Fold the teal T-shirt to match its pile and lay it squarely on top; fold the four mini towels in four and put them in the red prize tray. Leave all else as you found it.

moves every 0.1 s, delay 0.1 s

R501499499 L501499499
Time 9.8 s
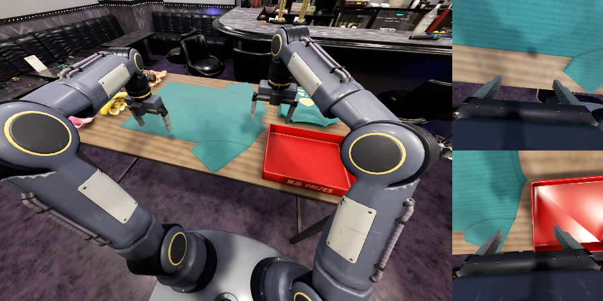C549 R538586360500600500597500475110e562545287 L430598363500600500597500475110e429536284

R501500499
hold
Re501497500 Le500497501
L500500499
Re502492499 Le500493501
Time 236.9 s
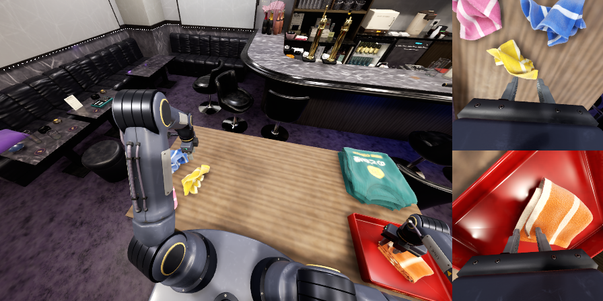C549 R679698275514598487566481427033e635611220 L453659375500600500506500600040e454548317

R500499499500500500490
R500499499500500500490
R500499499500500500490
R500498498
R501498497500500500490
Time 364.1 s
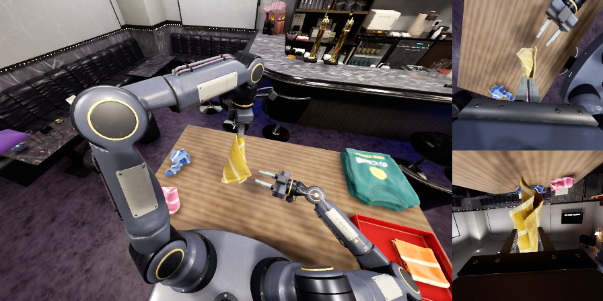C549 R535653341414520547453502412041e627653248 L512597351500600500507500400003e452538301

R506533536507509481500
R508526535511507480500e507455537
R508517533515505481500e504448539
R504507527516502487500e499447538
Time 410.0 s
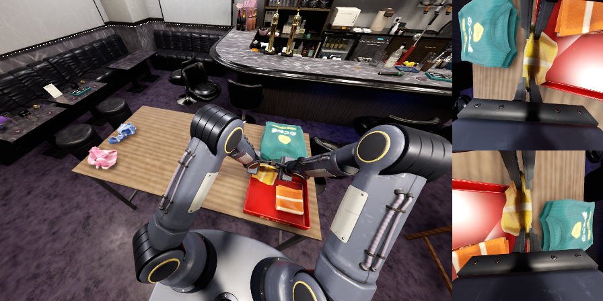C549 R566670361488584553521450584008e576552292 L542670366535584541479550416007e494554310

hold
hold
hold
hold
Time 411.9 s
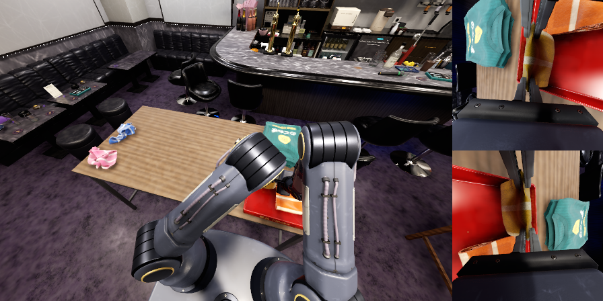C549 R564677349491577563519439577008e548557301 L540677355538577551482561423007e515561292

R496509485 L496509485
R496510485500500500500 L496509486500500500500
R496511485499500500500 L496511485499500500500e505506499
R496510486499500500500 L496510485498500500500e500503505
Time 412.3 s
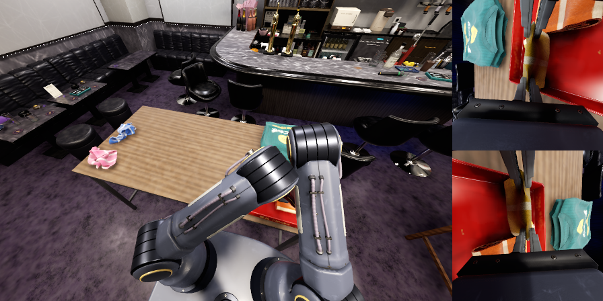C549 R562681344491577563519439577008e545561304 L539681350538577552481561423007e519564289

R496510486498500501500 L495511485498500501500e499503507
R495511485497500501500 L495511485497500501500
R496512485496500501500 L497512485496500501500
R496512486496500501500 L497512486496500501500
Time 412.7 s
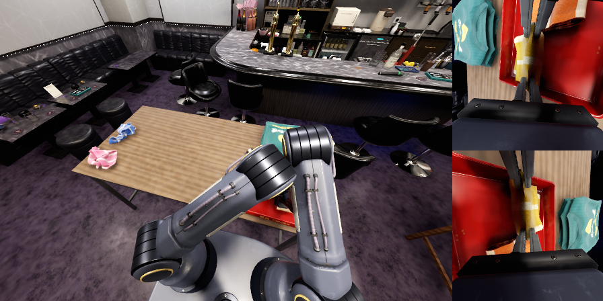C549 R561686338490579560520442579008e544564307 L537686344537579549481558421007e519565291

R496512486495500501500 L496512486495500501500
R495512486495500501500 L496512486495500501500
R495512485494500502500 L496512485494500501500
R496513484493500502500 L496513485493500502500
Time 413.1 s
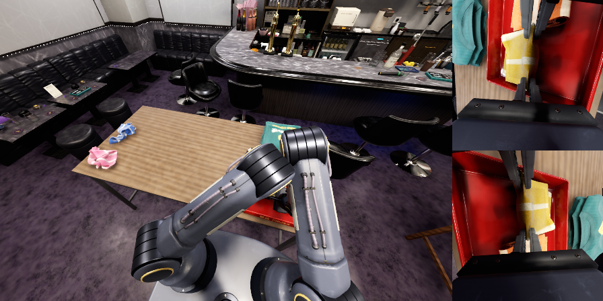C549 R559691333489583555521448583008e544567309 L536691338536583543480552417007e519566293

R497512486493500502500 L496512486493500502500
R497510488494500501500 L496510488494500502500
R497507491495500501500 L497507490495501501500
L498504495
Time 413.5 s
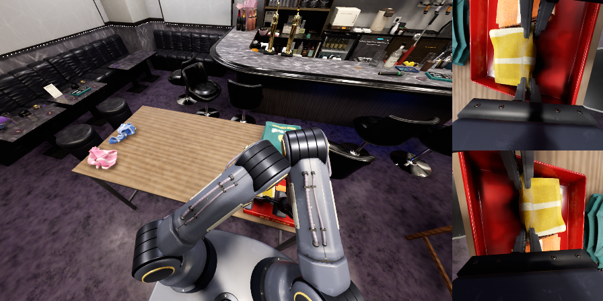C549 R558696328487587547522456587008e546569310 L535696333534587536479544413007e518568296

R499501498 L499501498
hold
hold
R499499498500500500510 L499499498500500500511
R499498497500500500518 L499499497500500500519
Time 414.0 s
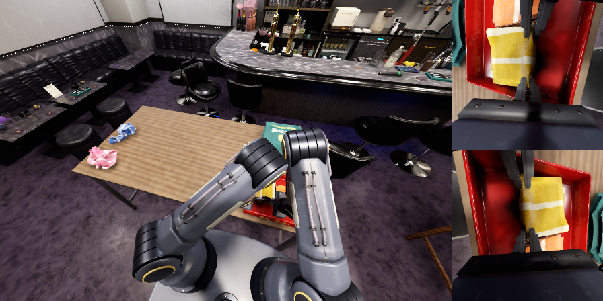C549 R558696327487588546522457588008e547570311 L535696333534588534478543412007e518568298

R499498496 L499498496
R498497496 L499497496
R498497496 L499497495
R498497495 L498498495
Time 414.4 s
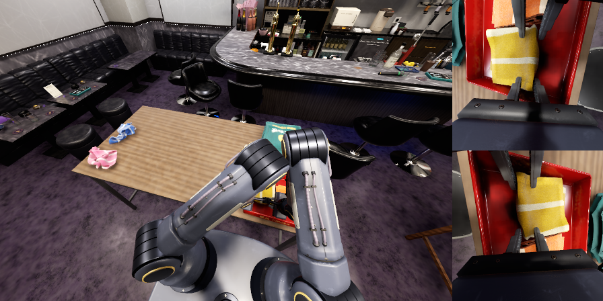C549 R558696326487588546522457588026e546569311 L534696331534588534478543412026e518568297

R498497493 L498497493
R498496491 L497496491
R497495489 L497494489
R497494489 L497493489
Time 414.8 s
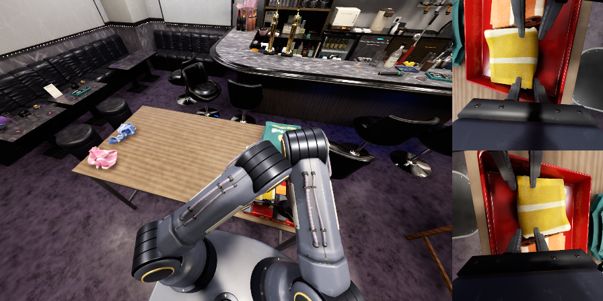C549 R557694323487588546522457588026e546569310 L534695328534588534478543412026e518567295

R497491490 L497491490
R497487492 L497487492
R498481494 L498481495
R499475497e502471478 L499475497
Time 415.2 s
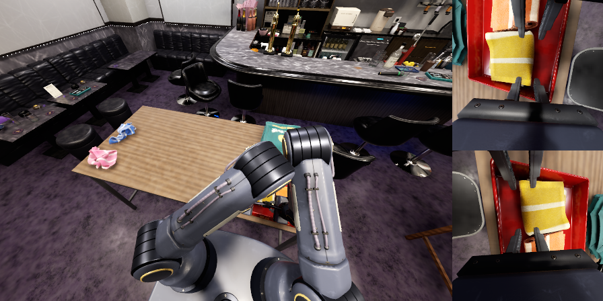C549 R556690319487588546522457588026e545566308 L533690325534588534478543412026e517563291

R500469502 L501470502
R501465507 L501465507
R502464512 L502463512
R503464516 L503463515
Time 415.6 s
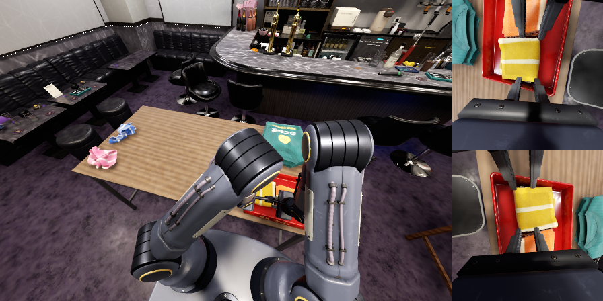C549 R557678321487588546522457588026e548552296 L533678327534588534478543412026e508552288

R503471515 L503471515
R503477513 L503478513
R502488506 L502488507
R501495502
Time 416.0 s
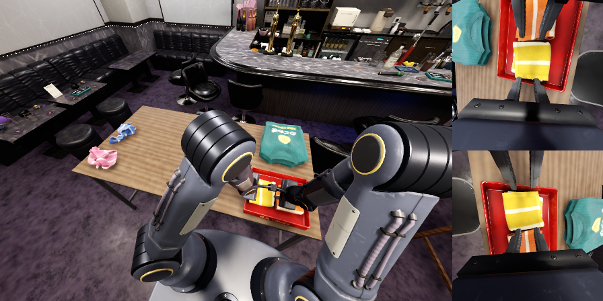C549 R558667327487588546522457588026e559540280 L535667333534588534478543412026e496544288

hold
hold
hold
B501503500
B503509500
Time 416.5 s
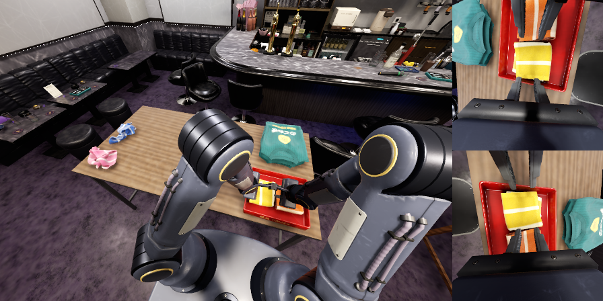C549 R558666327487588546522457588026e561540279 L535666333534588534478543412026e495543288

B506516500
B509523500
B511530500
B513536500
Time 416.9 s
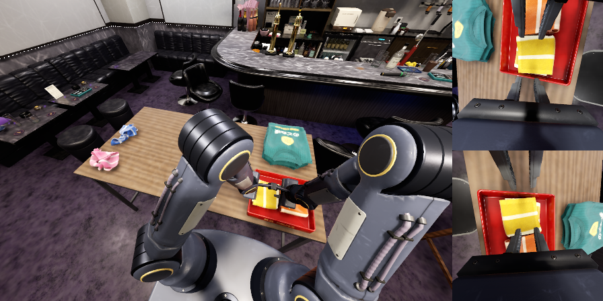C549 R558666327487588546522457588026e562540278 L534666333534588534478543412026e496543288

R498499499 B515541501
B518546501
B520552501
B522557500
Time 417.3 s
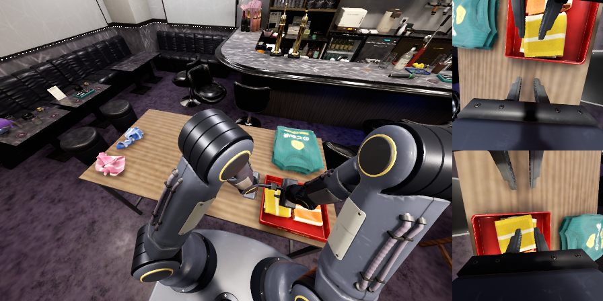C549 R558666327487588546522457588026e560540279 L534666333534588534478543412026e494543289

B522560500
B523564500
B524567501
B526569501
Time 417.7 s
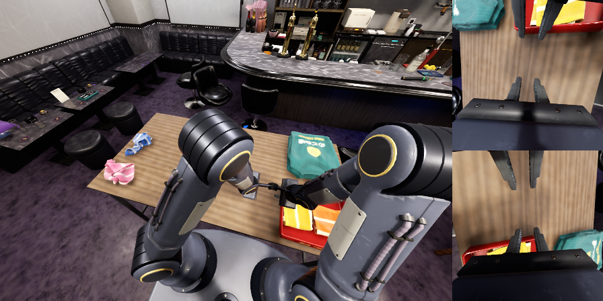C549 R558666327487588546522457588026e561540279 L535666333534588534478543412026e495543288

B527571501
B527572500
B527573501
B527571501
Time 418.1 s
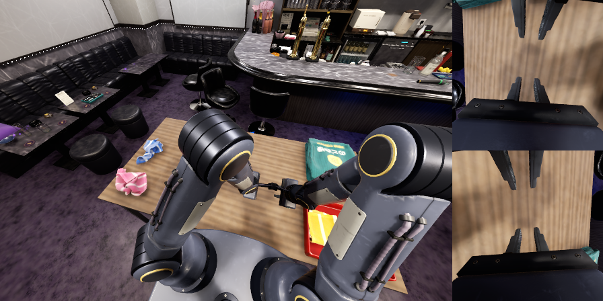C549 R558666327487588546522457588026e564540276 L535666333534588534478543412026e498543286

B527572501
B526570500
B525569500
B523563501
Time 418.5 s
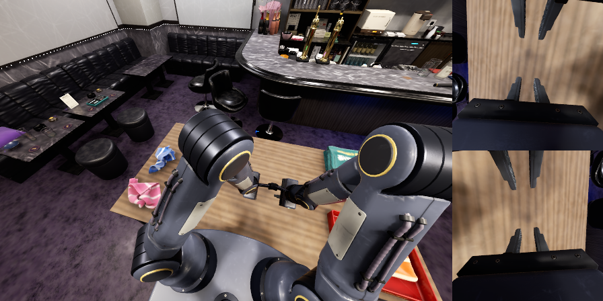C549 R558666327487588546522457588026e564540276 L535666333534588534478543412026e498543286

B523561501
B522558501
B520553500
B517546500
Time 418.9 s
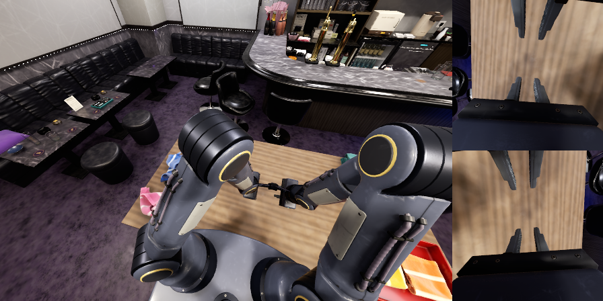C549 R558666327487588546522457588026e561540278 L535666333534588534478543412026e495543288

B515541500
B514536501
B511529500
B509523500
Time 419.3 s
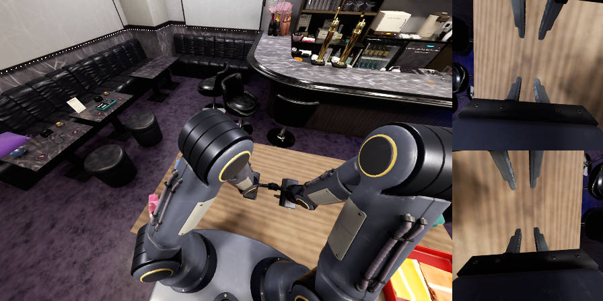C549 R558666327487588546522457588026e563540277 L535666333534588534478543412026e497543287

B506517500
B503510501
hold
hold
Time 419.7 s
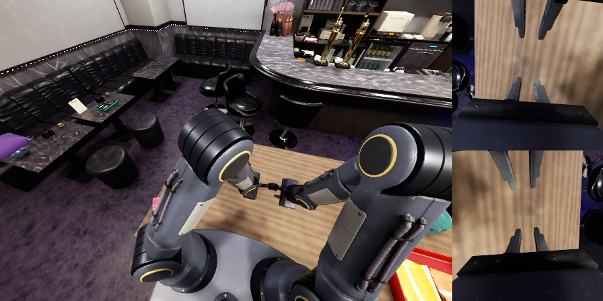C549 R558666327487588546522457588026e562540278 L535666332534588534478543412026e495543288

hold
hold
hold
hold
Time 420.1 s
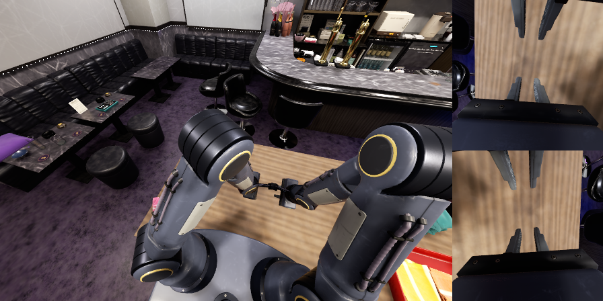C549 R558666327487588546522457588026e561540279 L535666333534588534478543412026e495543288

hold
R502498500498501500500 L494499502499497501500
R505496501496502500503 L488500506498493502500
R508495502495502499500 L485500508498490502500
R509495502495502499500 L484500508498490502500
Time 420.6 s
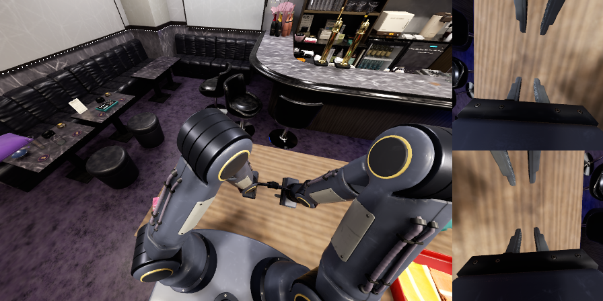C549 R559666327487589544523460589026e565539277 L533666334531589534482541411026e494543289

R509495502495503499505 L483499508498490503503
R512492504495504498500 L480499511497487503500
R513491504493503498500 L477500513496485504500
R514491504491504499500 L473501514496483505500
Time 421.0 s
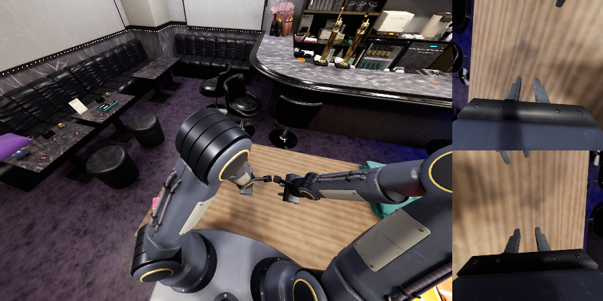C549 R563664329491592537526466590031e583542271 L526666338522591535494538408026e494543288

R512492503491504499503 L473500515496483505504
R511492502491504499500 L473500514496482505500
R511492501491504499500 L473500514495482505500
R511493500491504499500 L475500514496482504500
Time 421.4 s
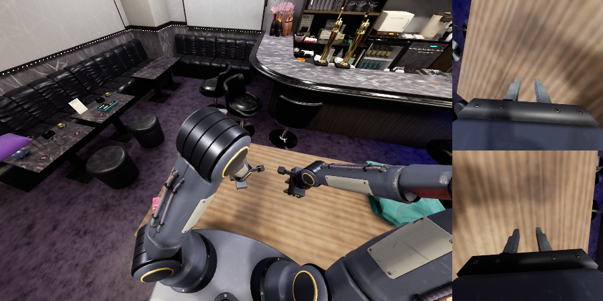C549 R569660330494596526531477592034e592545268 L515667344508594533515532406030e494543290

R510494500490504498504 L474500515496482505500
R509495499490504498500 L475500514496483505500
R508495499491505498500 L476499514496483505503
R508496498491505498500 L476499514496482504500
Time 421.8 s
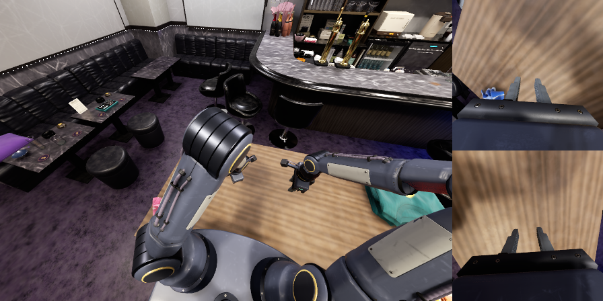C549 R574658331497599513536489593038e594546269 L505667350494596528536528411030e495545293

R506498497491504498500 L477500513496482505500
R505499498495504502500 L477500514497482505500
R502499499502505507503 L478500514500483506500
R501498499507505511500 L477500515503483507500
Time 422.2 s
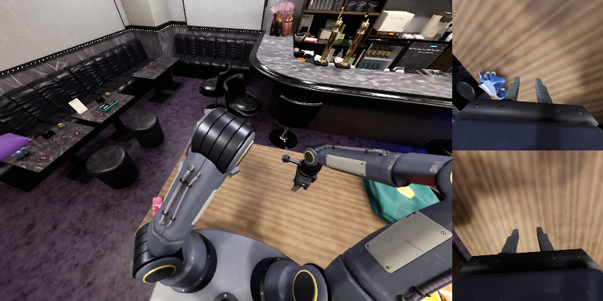C549 R577657330499600502541499591038e594548271 L496667356481596519556526421033e498549297

R500499499509504513500 L478501514504483508500
R500499499509504513500 L479502515504483508500
R500499500509505513500 L479504515504483508500e522524508
R500498499509505513500 L478505515504483508500e521526510
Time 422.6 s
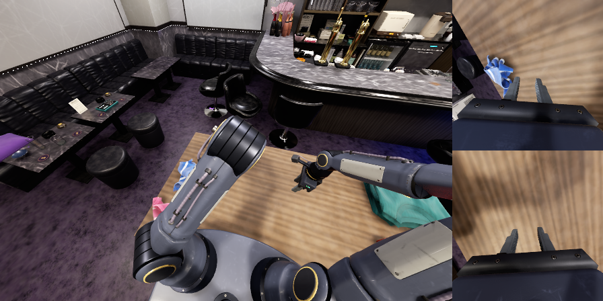C549 R577657330482598513547497588041e599548265 L487668362467593517570536438033e505555300

R500498499509505513500 L479505514504484507500e517526512
R499498498510505513500 L479506515504483507500
R498498498509505513500 L480507515504483507500
R498497497509504513500 L481508514504483508500
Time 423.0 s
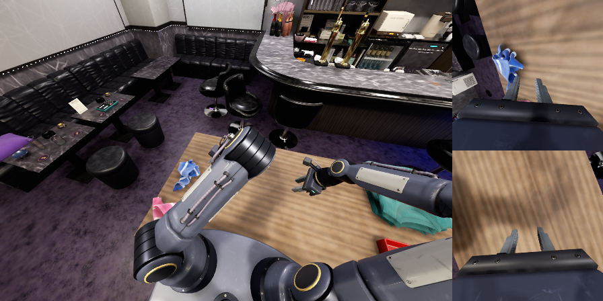C549 R577657330466590527554495584041e606551257 L479670369454588512578546458033e512566304

R498497497509504513500 L481509514503484508500
R498498496509505513500 L482509514503483507500
R498498496509505513500 L481509515504483507500
R497498495509505513500 L482510514504484507500
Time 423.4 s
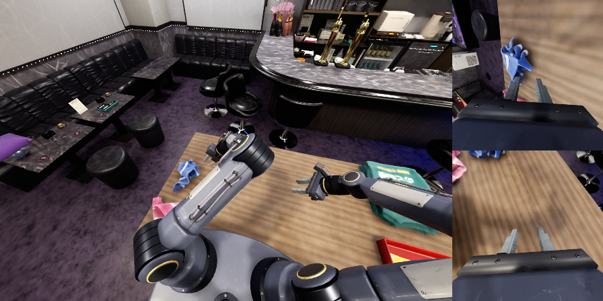C549 R577656329453579540561496579041e615557248 L472674375443582503580557480033e515578312

R497497494509505513500 L483510514504484508500
R497497494509504513500 L484510514504483507500
R497498494509504513500 L484511514504483507500
R496498493508504511500 L486510512503485506500
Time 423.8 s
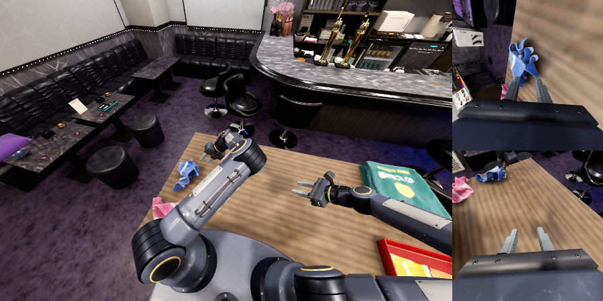C549 R576655327442561554567498574041e626573234 L464678382434575491575566505033e512594323

R496498494506504509500 L489508509502489505500
R497498496504502505500 L493504505502494503500
L496502501501497501500
hold
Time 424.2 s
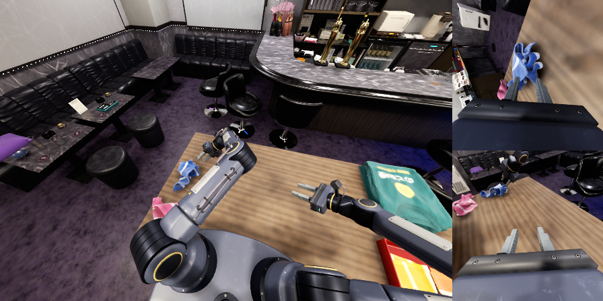C549 R576655325439550561570500571041e630581227 L461681385431571484569571517033e509601327

L499500499500500500500
hold
L497501499500500501500
L493503499499498502497
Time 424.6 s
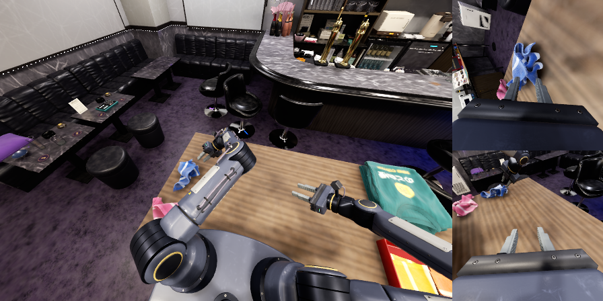C549 R576655325439550561570500571041e630581227 L461682385431571483569571517033e510601327

L488507498499496504500
L484509497499495505500
L482511496499495505500
L481512496499496503500
